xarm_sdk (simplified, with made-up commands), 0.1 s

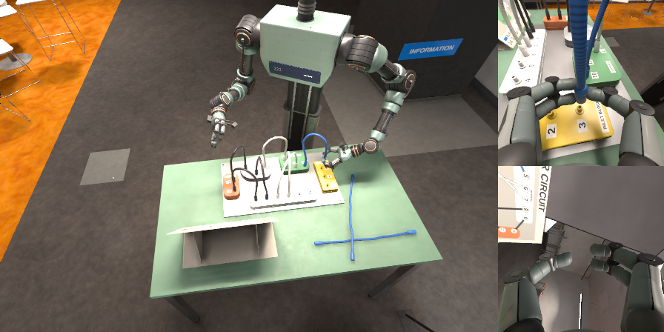R 532 -161 421, 90 44 -1, -17 36 92, 23, tips 0 -20 129, 12 19 131, -12 20 131. L 183 213 111, 34 -82 -45, -93 -37 -3, 10, tips 0 14 128, 12 -12 130, -12 -13 130. Base. Camera 1117 302 1188, -54 -30 -78, -44 90 -4
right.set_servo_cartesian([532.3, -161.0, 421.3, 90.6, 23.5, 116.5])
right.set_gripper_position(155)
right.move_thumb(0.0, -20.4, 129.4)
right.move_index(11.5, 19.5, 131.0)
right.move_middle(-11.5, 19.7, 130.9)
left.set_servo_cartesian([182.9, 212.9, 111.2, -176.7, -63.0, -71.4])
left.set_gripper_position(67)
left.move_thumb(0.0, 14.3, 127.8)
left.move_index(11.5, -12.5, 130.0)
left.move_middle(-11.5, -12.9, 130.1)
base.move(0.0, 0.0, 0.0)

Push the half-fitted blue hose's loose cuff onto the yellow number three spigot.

right.set_servo_cartesian([532.0, -161.0, 421.5, 90.5, 23.5, 116.4])
right.move_thumb(0.0, -20.3, 129.4)
right.move_index(11.5, 19.4, 131.0)
right.move_middle(-11.5, 19.8, 130.8)
left.set_servo_cartesian([183.1, 212.9, 107.1, -176.6, -63.0, -71.6])
left.set_gripper_position(0)
left.move_thumb(0.0, 2.2, 121.6)
left.move_index(11.5, 0.3, 123.0)
left.move_middle(-11.5, 0.0, 121.3)
